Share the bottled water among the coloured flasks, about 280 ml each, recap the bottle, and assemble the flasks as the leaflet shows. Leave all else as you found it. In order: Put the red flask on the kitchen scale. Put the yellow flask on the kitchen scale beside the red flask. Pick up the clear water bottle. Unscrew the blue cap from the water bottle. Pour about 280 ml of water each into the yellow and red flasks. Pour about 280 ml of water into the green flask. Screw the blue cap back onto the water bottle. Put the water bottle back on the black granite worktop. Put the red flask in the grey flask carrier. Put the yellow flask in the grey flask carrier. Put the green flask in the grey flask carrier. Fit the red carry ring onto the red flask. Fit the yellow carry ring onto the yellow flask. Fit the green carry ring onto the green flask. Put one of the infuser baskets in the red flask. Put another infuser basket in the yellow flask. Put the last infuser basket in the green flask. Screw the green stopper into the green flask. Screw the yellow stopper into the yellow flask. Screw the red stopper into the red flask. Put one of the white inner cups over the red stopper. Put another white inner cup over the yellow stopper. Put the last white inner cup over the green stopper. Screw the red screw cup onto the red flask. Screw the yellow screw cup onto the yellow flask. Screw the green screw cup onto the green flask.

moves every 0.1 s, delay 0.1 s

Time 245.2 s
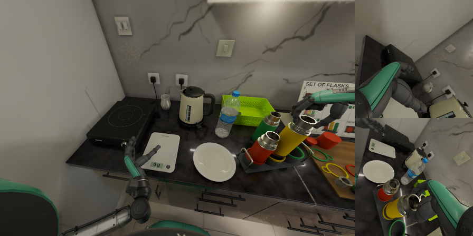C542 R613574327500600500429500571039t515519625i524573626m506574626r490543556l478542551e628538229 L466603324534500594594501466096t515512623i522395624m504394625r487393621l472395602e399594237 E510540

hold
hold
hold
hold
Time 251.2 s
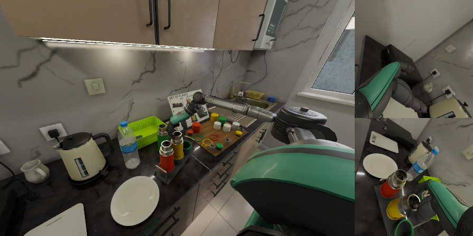C529 R502596377500600500400500493040t515518624i524573626m506573626r490543556l478542551e586546323 L407607265452499588588502548096t515512623i522395624m504394625r487393621l472395602e429599158 E461527

Rt501499500i500501500m500501500 L508482513500508512500
R500499500t500499500i500502500m500502500 L510479516500510515500
Rt500498500i499502500m500502500 L511477517500510516500
R500498500t500495500i499506500m500506500r500499502l500499501 L512477516500510517500
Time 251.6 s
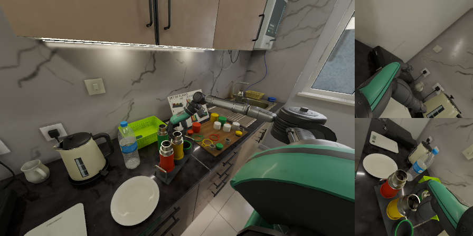C529 R502596376500600500400500493044t516516625i524575626m506575626r490543556l478542551e586546323 L412599271464492593591519537096t515512623i522395624m504394625r487393621l472395602e425598159 E461527

R500492500t500490499i500511499m500511499r500497503l501498503 L513479516499510517500
R498484502t500489499i500512499m500512499r500498506l501498506 L513481515499510517500
R490478509t499492500i501508500r500499504l500500504e488497509 L513483515498509517500
R480478518t499497500r500500503l500500502e476498516 L514485514498509517500
